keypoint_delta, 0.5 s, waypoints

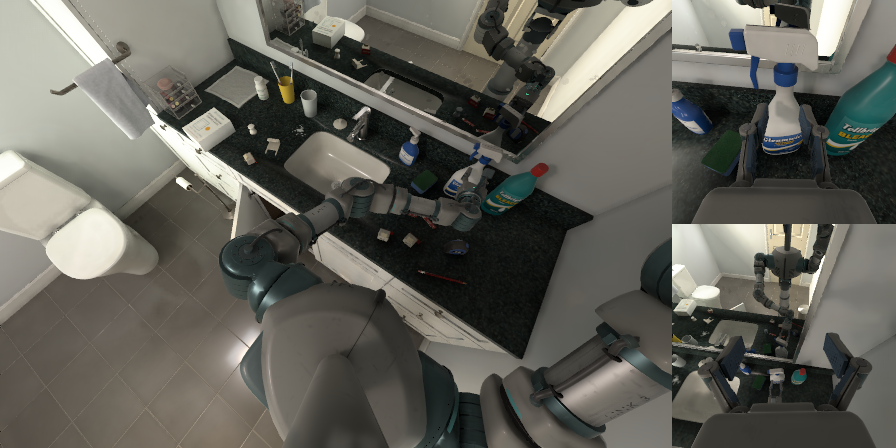R 468 58 413, 44 41 80, 89 -8 -45, 96. L 475 667 468, 49 26 83, 86 0 -51, 40. Base. Head 35 66. Camera 1764, 0 92 40, 100 0 0

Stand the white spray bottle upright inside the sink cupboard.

R502500499499500500499501500 L526500541501500499501500500 B500500500
